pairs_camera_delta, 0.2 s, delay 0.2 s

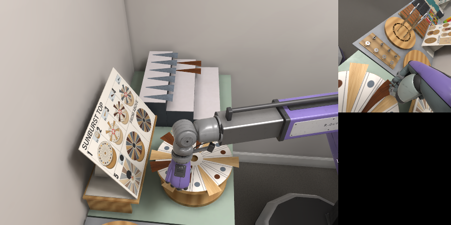R 49 237 1087, 4 35 94, -17 93 -33, 0, tips 14 41 121, 23 53 121, 6 51 123, -8 29 64, -17 31 56. Base. Camera 1109, -4 -72 -69

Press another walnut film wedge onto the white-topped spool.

position x=-1 y=+27 z=+15 rotation rx=-0.1 ry=-0.1 rz=+0.0 thumb thumb_x=+0 thumb_y=+6 thumb_z=-2 index index_x=+0 index_y=-3 index_z=+0 middle middle_x=+0 middle_y=-4 middle_z=-2 ring ring_x=+0 ring_y=+0 ring_z=-1 little little_x=+1 little_y=+0 little_z=+1
